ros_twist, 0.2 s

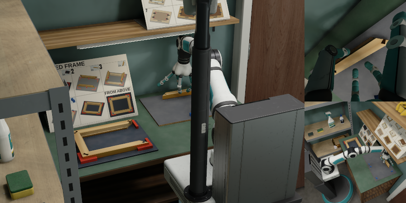R 805 -145 56, 13 0 -99, -99 2 -13, 55, tips 0 -35 147, 112 -37 129, 21 28 147, -21 29 147, -113 -37 129. Base. Camera -1056 694 976, 84 -31 -44, -35 -94 -2

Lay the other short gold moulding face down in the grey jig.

twist: {linear: {x: -0.004, y: 0.008, z: -0.041}, angular: {x: -0.04, y: 0.05, z: 0.00}}
gripper: {position: 0.047}
thumb: {thumb_x: 0.000, thumb_y: 0.025, thumb_z: 0.000}
index: {index_x: 0.000, index_y: 0.000, index_z: 0.000}
middle: {middle_x: -0.016, middle_y: -0.023, middle_z: 0.004}
ring: {ring_x: 0.014, ring_y: -0.022, ring_z: 0.000}
little: {little_x: 0.000, little_y: 0.000, little_z: 0.000}
cmd_vel: {linear: {x: 0.000, y: 0.000}, angular: {z: 0.00}}
